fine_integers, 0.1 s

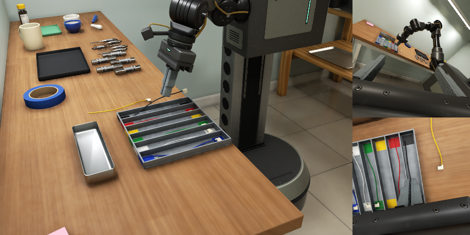R 374 -581 61, 2 -34 -94, -100 -5 0, 2. L 486 44 269, -28 -96 -7, -90 24 36, 110. Camera 1101 -839 436, -80 31 -51, 38 92 -4
37370,-58053,6141,20876,-19840,3652,226,48633,4438,26886,12432,-11414,6944,11000

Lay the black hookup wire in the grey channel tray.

37314,-57990,4321,20874,-19844,3672,595,48620,4450,26893,12425,-11415,6947,11000
